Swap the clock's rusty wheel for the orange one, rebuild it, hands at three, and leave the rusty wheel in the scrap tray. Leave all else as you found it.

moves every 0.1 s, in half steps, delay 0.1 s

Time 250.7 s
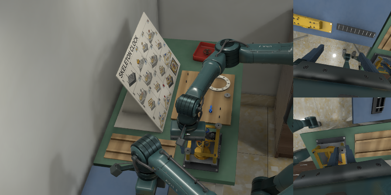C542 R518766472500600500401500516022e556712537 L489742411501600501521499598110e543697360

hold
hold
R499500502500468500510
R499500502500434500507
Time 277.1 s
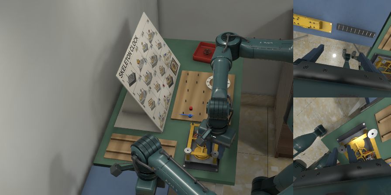C542 R540765468500600500413500549029e557708541 L489742411501600501521499598110e543697360

R500500500500562500500
R500500500500592500500
R500500500502612501500
R500500500502620501500
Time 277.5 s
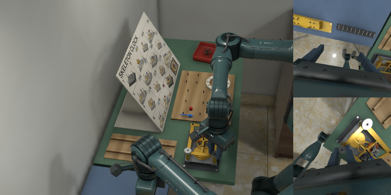C542 R540765468500600500449500586022e557708541 L489742411501600501521499598110e543697360

R500500500502622501500
R500500500502622501500
R500500500502622501500
R500500500502622501500
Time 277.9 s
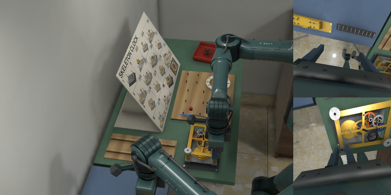C542 R540765468500600500525500597022e557709541 L489742411501600501521499598110e543697360

R500500500502622501500
R500500500502622501500e501516498
R500500500502624501500
R500500500502622501500
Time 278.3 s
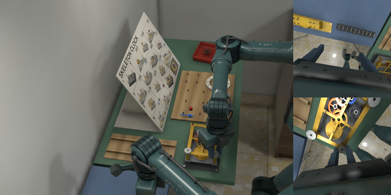C542 R540765468501600500595499530022e557713541 L489742411501600501521499598110e543697360

R500500500502622501500
R500500500502622501500
R500500500501622503500
R500500500501622503500
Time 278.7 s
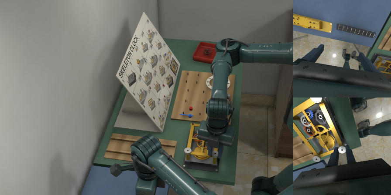C542 R540765468501600500589499454022e558714541 L489742411501600501521499598110e543697360

R500500500502622501500
R500500500502622501500
R500500500502622501500
R500500500502624501500
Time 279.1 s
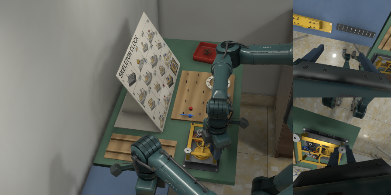C542 R540765468500600500509500400022e558717541 L489742411501600501521499598110e543697360

R500500500502624501500
R500500500502624501500
R500500500502622501500
R500500500502622501500
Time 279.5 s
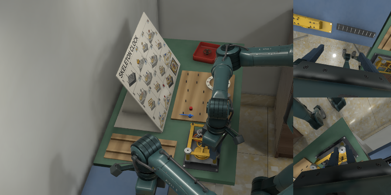C542 R540765468500600500435500424022e559720541 L489742411501600501521499598110e543697360

R500500500500614500500
R500500500500572500500
R500500500500526500500
hold
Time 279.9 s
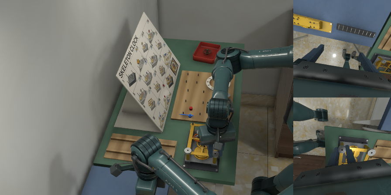C542 R540765468500600500401500490022e559723540 L489742411501600501521499598110e543697360

hold
R500500500500470500510
R500500500500434500507
R500500500500406500500
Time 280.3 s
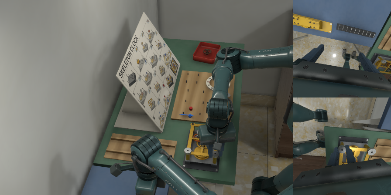C542 R540765468500600500402500482022e559722540 L489742411501600501521499598110e543697360

R500500500500388500500
R500500500500380500500
R500500500500378500500
R500500500499376497500
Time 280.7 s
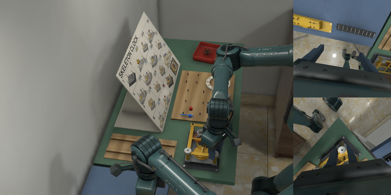C542 R540765468500600500451500413029e558718541 L489742411501600501521499598110e543697360

R500500500499378497500
R500500500500378500500
R500500500500378500500
R500500500498376499500
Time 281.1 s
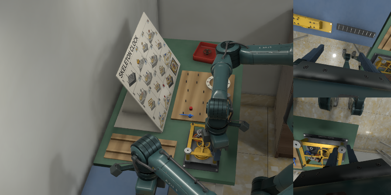C542 R540766468500600500538500407029e558715541 L489742411501600501521499598110e543697360

R500500500498376499500
R500500500500378500500
R500500500500378500500
R500500500498378499500
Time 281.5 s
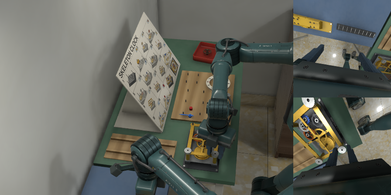C542 R540766468500600500593500462029e558713541 L489742411501600501521499598110e543697360

R500500500498378499500
R500500500500378500500
R500500500500378500500
R500500500500378500500
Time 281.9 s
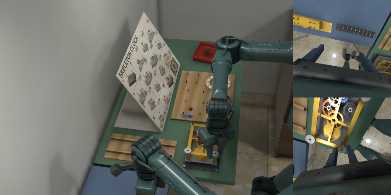C542 R540766468500600500581500558029e557711541 L489742411501600501521499598110e543697360

R500500500500378500500
R500500500501378498500
R500500500501378498500
R500500500500378500500
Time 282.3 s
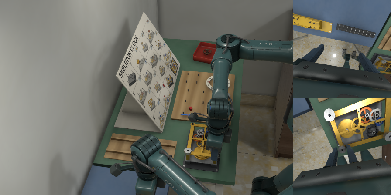C542 R540766468500600500505500600029e557709541 L489742411501600501521499598110e543697360

R500498500498378499500
R500498500500378500500
R499500502500386500500
R500502500500426500500
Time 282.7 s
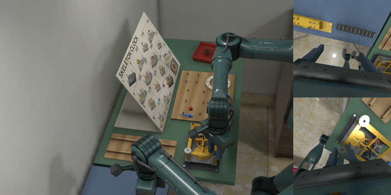C542 R540765468499600500426500567029e557708541 L489742411501600501521499598110e543697360

hold
hold
hold
R500500500500510500471
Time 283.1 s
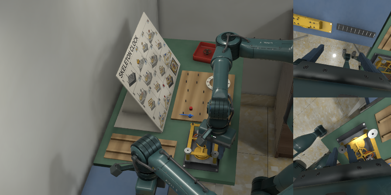C542 R540766468499600500413500549029e557708541 L489742411501600501521499598110e543697360

R500500500500528500500
R500500500500564500500
R500500500500600500500
R500500500500618500500
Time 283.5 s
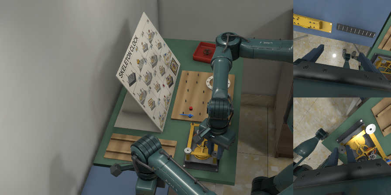C542 R540766468499600500427500568023e557708541 L489742411501600501521499598110e543697360

R500500500500622500500
R500500500500624500500
R500500500500622500500
R500500500500622500500
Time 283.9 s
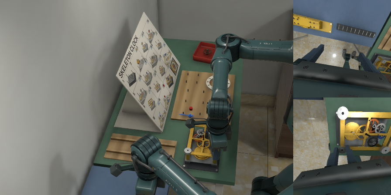C542 R540766468500600500506500600023e557709541 L489742411501600501521499598110e543697360

R500500500502622501500
R501500498502622501500
R501500498500622500500
R501500498500622500500
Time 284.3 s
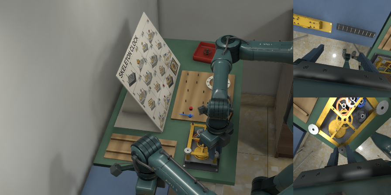C542 R540766468500600500588500548023e557711541 L489742411501600501521499598110e543697360

R501500498500622500500
R501500498500624500500e503520499
R501500498500622500500
R501500498502620501500
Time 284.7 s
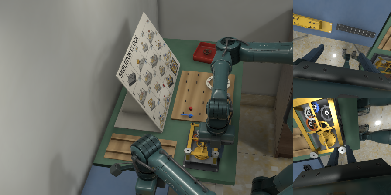C542 R540766468501600500592499461023e558714541 L489742411501600501521499598110e543697360

R500500500502622501500
R500500500501622503500
R498500499501624503500
R498500499502624501500
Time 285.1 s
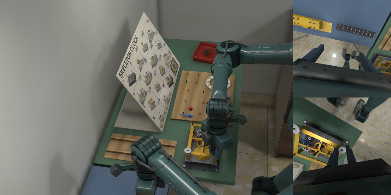C542 R540766468500600500527500404023e558717541 L489742411501600501521499598110e543697360

R500500500502622501500
R500500500502622501500
R500500500502618501500
R500500500500590500500
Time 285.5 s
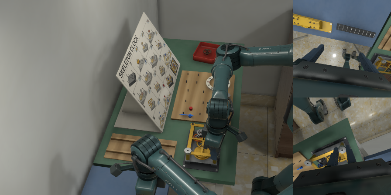C542 R540766468500600500451500413023e559719541 L489742411501600501521499598110e543697360

R500500500500558500500
R500500500500544500500
R500500500500540500500
R500500500500540500500
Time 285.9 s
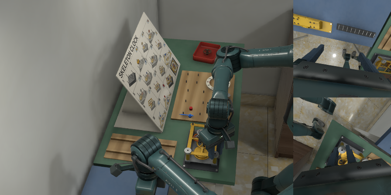C542 R540766468500600500414500449023e559721540 L489742411501600501521499598110e543697360

R500500500500538500500
R500500500500524500500
hold
hold
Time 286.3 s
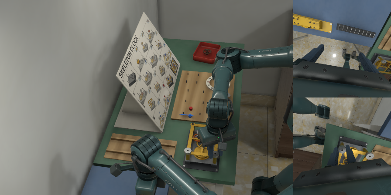C542 R540766468500600500404500472023e559722540 L489742411501600501521499598110e543697360

R500500500500514500500
R500500500500530500500
R500500500502538501500
R500500500502536501500
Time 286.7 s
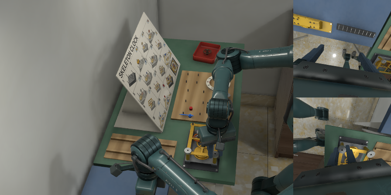C542 R540766468500600500402500483023e559723540 L489742411501600501521499598110e543697360

R500500500500524500500
hold
hold
R500500500500494500510
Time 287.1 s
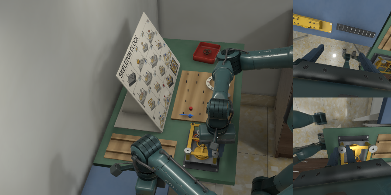C542 R540766468500600500400500500023e559724540 L489742411501600501521499598110e543697360

R500500500500482500505
R500500500500442500500
R500500500500402500500
R500500500500382500500
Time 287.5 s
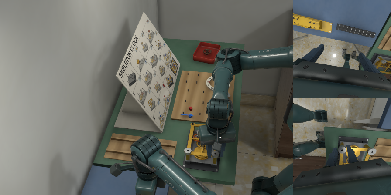C542 R540766468500600500402500480028e559723540 L489742411501600501521499598110e543697360

R500500500498386499500
R500500500498428499500
R500500500500474500500
hold
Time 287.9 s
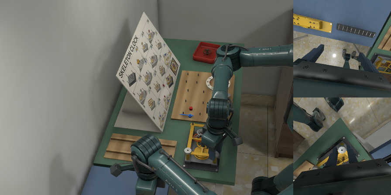C542 R540766468500600499440499420028e559720541 L489742411501600501521499598110e543697360

hold
R500500500500516500471
R500500500500534500500
R500500500500542500500
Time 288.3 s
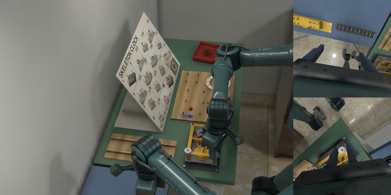C542 R540766468500600500436500424024e559720541 L489742411501600501521499598110e543697360

R500500500500544500500
R500500500500544500500
R500500500500542500500
R500500500500532500500
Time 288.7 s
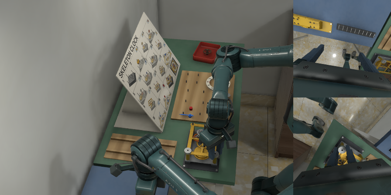C542 R540766468500600500415500447024e559721540 L489742411501600501521499598110e543697360

R500500500500522500500
R500500500500516500500
R500500500500514500500
R500500500500514500500
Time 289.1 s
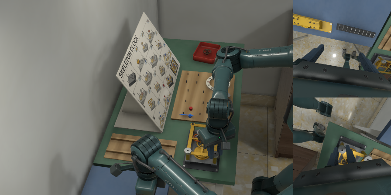C542 R540766468500600500408500460023e559722540 L489742411501600501521499598110e543697360

R500500500500516500500
R500500500500524500500
R500500500500534500500
R500500500500540500500
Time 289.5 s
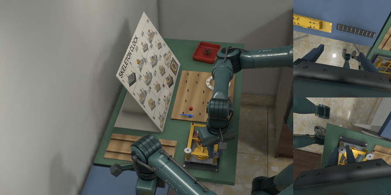C542 R540766468500600499403500476022e559723540 L489742411501600501521499598110e543697360

R500500500502542501500
R500500500500498500500
hold
hold
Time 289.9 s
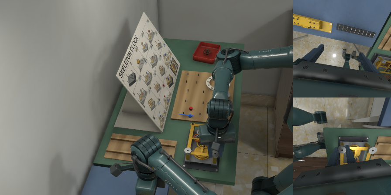C542 R540766468500600500400500491022e559723540 L489742411501600501521499598110e543697360

hold
hold
R500500500500498500510
R500500500500498500507
hold
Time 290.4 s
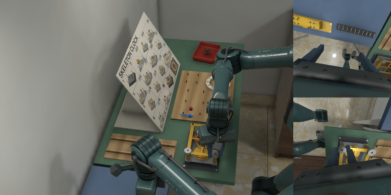C542 R540766468500600499401500487029e559723540 L489742411501600501521499598110e543697360

hold
hold
R501482503
R501458506e494470506
R507454530500482500500e503464530
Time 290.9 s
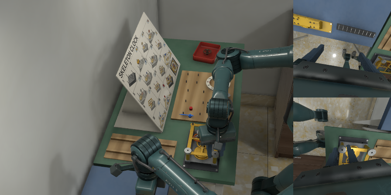C542 R540763468500600499401500486029e559720541 L489742411501600501521499598110e543697360

R517468560500458500500e516452562
R524486586500438500500e533458587
R526502594501424498500
R528512598499418497500
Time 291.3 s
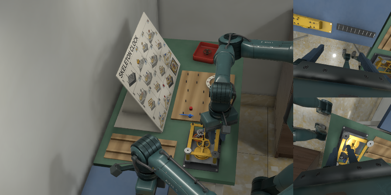C542 R544757482499600499411499454029e565713557 L489742411501600501521499598110e543697360

R530516603499416497500
R530514606500414500500
R530514606500414500500
R529514605500414500500
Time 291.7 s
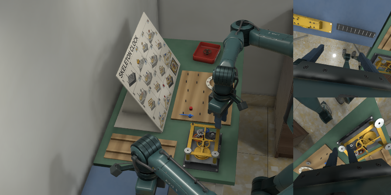C542 R550760504500600499455499411029e581713576 L489742411501600501521499598110e543697360

R529514605501414498500
R530514603501416498500
R530514603500416500500
R529514605500414500500
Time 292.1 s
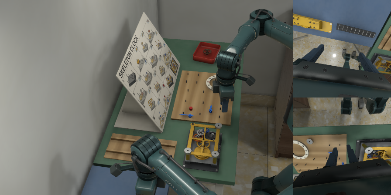C542 R555764527501600499515499401029e603712589 L489742411501600501521499598110e543697360

R528516602500414500500
R526522594501414498500
R524532583501414498500
R516538557500426500500
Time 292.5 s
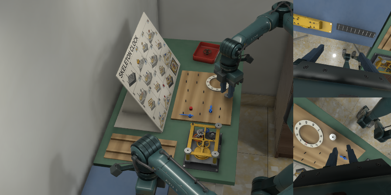C542 R560767546500600500565500424029e619710593 L489742411501600501521499598110e543697360

R508540529500442500500
R501528510500464500500
R499512502500484500500
hold
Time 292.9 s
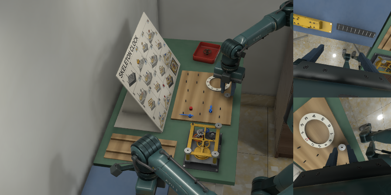C542 R562775554501600500591499459029e625710594 L489742411501600501521499598110e543697360

hold
R501510498
R501520498
R501520498500502500500
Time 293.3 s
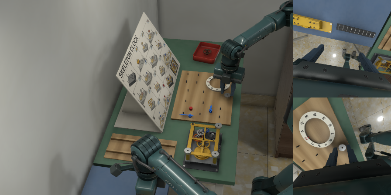C542 R562776554500600500591500459029e625710594 L489742411501600501521499598110e543697360

R501512498
R500506500
hold
hold
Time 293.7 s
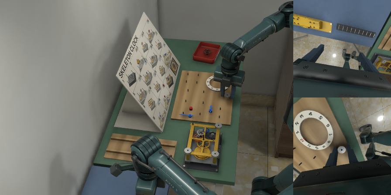C542 R562779553500600500591500458029e625711594 L489742411501600501521499598110e543697360

R498500499500500500471
hold
R500500500
hold
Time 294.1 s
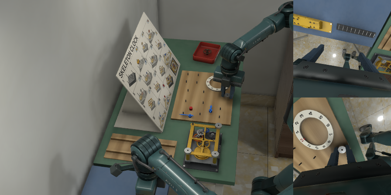C542 R562779553500600500591500458022e624711594 L489742411501600501521499598110e543697360

hold
hold
R500476500500470500500
R498454496500438500500
R480444476500416500500
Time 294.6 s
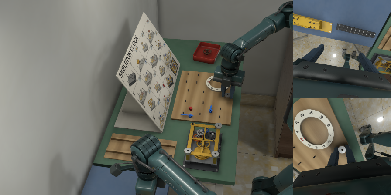C542 R562775553500600500596500472022e625710594 L489742411501600501521499598110e543697360

R461448452498404499500
R444458435498396499500e410498486
R436470425500396500500e398498479
R432476420500396500500
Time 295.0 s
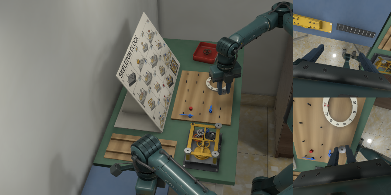C542 R553765542500600500591500542022e608710591 L489742411501600500521499598110e543697360

R431478417500398500500
R430476416500398500500
R431476414500396500500
R433478418499396502500
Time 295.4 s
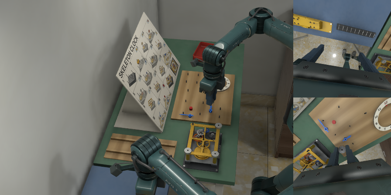C542 R539760524500600501537499593022e585710579 L489742411501600501521499598110e543697360

R437482423497396501500
R444494432498398499500
R452510442500400500500
R470524465499414502500
